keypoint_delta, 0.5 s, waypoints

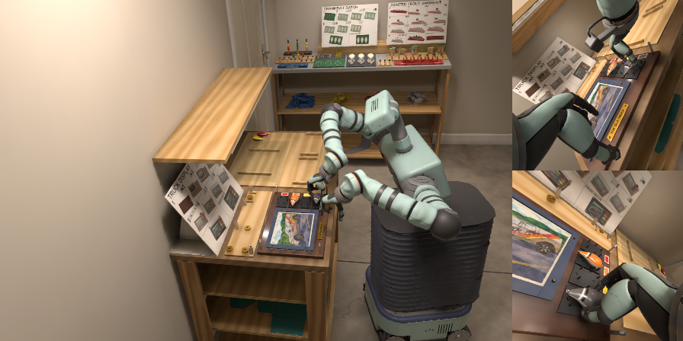R 145 1029 1424, 7 99 -8, -81 10 58, 18, tips 12 17 105, 13 58 106, 5 38 54. L 173 975 1223, 0 100 0, 84 0 -54, 41, tips 13 -2 104, 12 -76 105, 5 -37 62. Base. Camera 1085, -5 53 85, 100 10 0

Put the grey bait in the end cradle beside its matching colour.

R500516500488501509512498491t500510498i501492498m500500500 L500500500504500498496500502t500501500i500500500m500500500 B500500500
